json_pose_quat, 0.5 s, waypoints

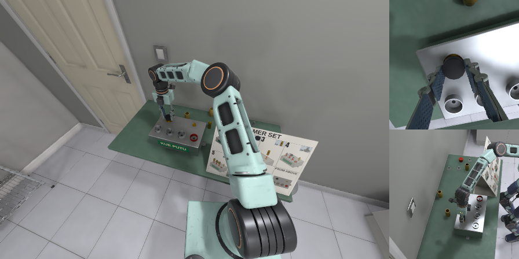R 580 328 136, 1 -1 -100, -26 -97 0, 40. Camera -3 138 704, 65 3 -76, 4 -100 0
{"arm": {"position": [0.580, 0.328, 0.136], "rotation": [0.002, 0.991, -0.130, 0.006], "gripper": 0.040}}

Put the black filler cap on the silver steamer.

{"arm": {"position": [0.581, 0.328, 0.136], "rotation": [0.003, 0.933, -0.359, 0.003], "gripper": 0.028}}
